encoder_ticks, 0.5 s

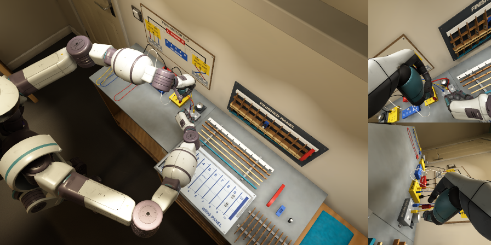R joints 98 72 -93 95 159 -27 -135, 778 -369 114, 73 17 -66, -1 97 24, 14, tips 22 34 153, 23 82 155, 8 54 93. L joints 121 -10 -85 67 59 -88 76, 773 -346 332, 0 0 -100, -100 -1 0, 0, tips 24 -50 134, 28 -66 136, 8 -56 78. Torso joints 469. Base. Camera 286 -821 1421, 30 31 -90, 70 -71 -1
3163,2873,989,3127,3853,1745,509,14,22,34,153,23,82,155,8,54,93,3430,1936,1082,2806,2723,1052,2917,0,24,-50,134,28,-66,136,8,-56,78,469,0,0,2048

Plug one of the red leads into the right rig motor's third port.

3159,2873,993,3127,3835,1743,527,12,22,37,153,23,80,155,8,55,93,3429,1936,1081,2806,2722,1052,2917,0,26,-65,126,30,-52,128,9,-56,79,470,0,0,2048
